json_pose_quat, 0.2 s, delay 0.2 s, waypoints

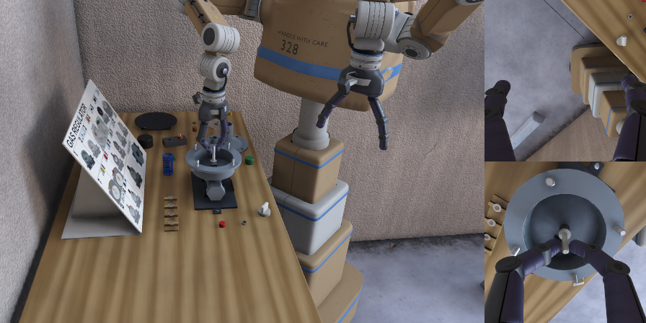R 405 -91 141, -2 0 -100, -98 21 2, 8, tips 0 -12 146, 0 12 146. L 398 295 320, 0 0 -100, 0 -100 0, 126, tips 0 75 146, 0 -74 147. Base. Camera 1215 617 714, -70 -52 -49, -62 78 5
{"right": {"position": [0.405, -0.091, 0.141], "rotation": [0.008, 0.629, -0.777, -0.009], "gripper": 0.008, "thumb": [0.000, -0.012, 0.146], "index": [0.000, 0.012, 0.146]}, "left": {"position": [0.398, 0.295, 0.320], "rotation": [0.000, -1.000, 0.000, 0.001], "gripper": 0.126, "thumb": [0.000, 0.075, 0.146], "index": [0.000, -0.074, 0.147]}, "base": [0.000, 0.000, 0.000]}

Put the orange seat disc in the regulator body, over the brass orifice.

{"right": {"position": [0.405, -0.091, 0.145], "rotation": [0.007, 0.629, -0.777, -0.009], "gripper": 0.015, "thumb": [0.000, -0.016, 0.146], "index": [0.000, 0.016, 0.146]}, "base": [0.000, -0.001, 0.001]}
